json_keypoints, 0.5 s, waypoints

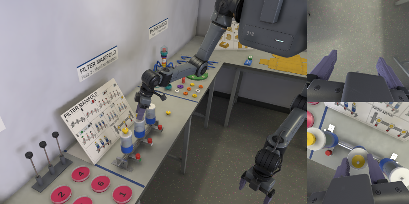R 574 -312 210, 25 -16 -96, -55 -83 0, 43. L 438 275 61, 0 0 -100, 0 -100 0, 94. Base. Camera 1116 437 904, -54 -63 -56, -76 65 0
{"right": {"points": [544.4, -292.3, 324.4, 591.4, -285.5, 209.8, 556.5, -338.4, 209.8]}, "left": {"points": [437.6, 274.8, 181.4, 437.6, 217.8, 61.4, 437.6, 331.8, 61.4]}, "base": [0.0, 0.0, 0.000]}

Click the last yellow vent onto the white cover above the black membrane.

{"right": {"points": [468.8, -282.4, 348.1, 516.2, -277.9, 233.4, 478.4, -328.8, 233.4]}, "left": {"points": [437.6, 274.7, 181.2, 437.6, 217.7, 61.2, 437.7, 331.7, 61.2]}, "base": [0.1, 0.0, 0.000]}
